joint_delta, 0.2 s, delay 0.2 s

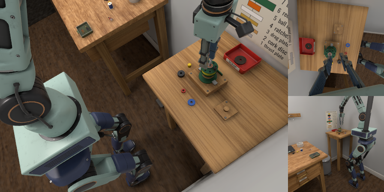R joints -3 29 -18 98 11 55 49, 523 -93 999, 0 0 -100, -93 -37 0, 33. Torso joints 380. Base. Camera 246 -355 1479, 8 48 -87, 85 -49 -19

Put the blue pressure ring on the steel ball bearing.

R536471499652510380435506 B500500500
